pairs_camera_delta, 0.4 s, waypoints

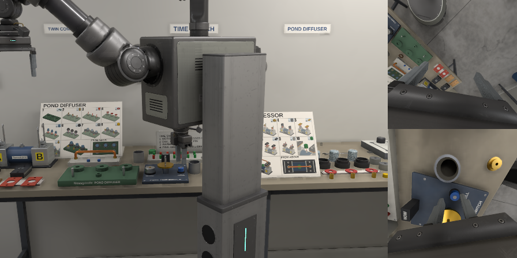R -56 138 1661, 0 97 23, 53 20 -82, 37. L -584 -179 1221, 0 97 23, -77 15 -63, 110. Base. Camera 587, 0 -97 -23

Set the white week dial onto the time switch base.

R: position x=+16 y=-51 z=+71 rotation rx=+0.2 ry=-6.6 rz=-2.0 grip=+15 | L: position x=+0 y=+0 z=+0 | base forward=+0 left=+0 turn_left=+0.0
